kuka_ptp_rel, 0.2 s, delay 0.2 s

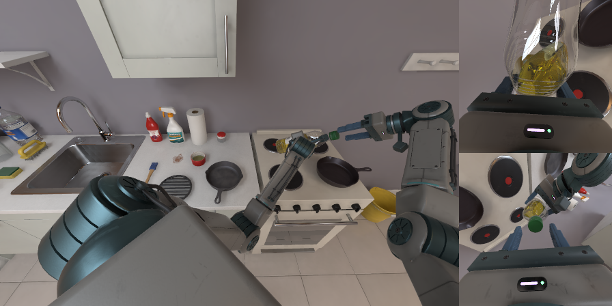R joints 70 -14 40 45 -96 165, 790 90 362, -3 77 -64, -61 50 62, 58. L joints 31 -8 91 -27 -65 -41, 787 239 238, 81 29 -51, -24 -63 -74, 75. Torso joints 919. Head 44 42. Camera 118 59 725, 53 51 -68, 69 -72 0

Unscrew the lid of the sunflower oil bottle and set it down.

R: PTP_REL {A1 0.16, A2 -0.36, A3 -1.11, A4 -0.17, A5 0.92, A6 -0.42}
L: PTP_REL {A1 0.00, A2 -0.07, A3 0.00, A4 -0.09, A5 0.00, A6 -0.02}
L: GRIP(69.2)
